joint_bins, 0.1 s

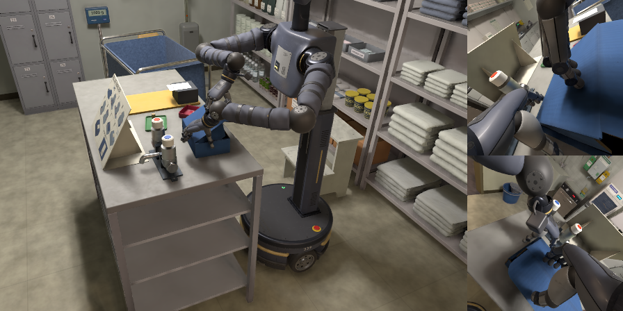R joints 79 9 -80 111 51 -97 79, 437 84 1002, -9 -3 -100, 96 27 -10, 63, tips 15 8 125, 21 85 126, 4 85 125, -12 86 122, -27 88 109. L joints 71 50 -82 99 85 -45 -3, 550 139 915, -5 -11 -99, -65 76 -5, 96, tips 15 13 123, 21 -104 125, 4 -106 125, -13 -107 122, -28 -104 102. Torso joints 708. Base. Camera 942 1463 1748, -32 -77 -55, -93 37 2

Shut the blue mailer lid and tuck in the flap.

127 130 121 136 111 129 135 165 128 128 128 128 128 128 128 128 128 128 128 128 128 128 128 127 128 128 129 127 129 129 255 128 128 128 128 128 128 128 128 128 128 128 128 128 128 128 128 128 128 128
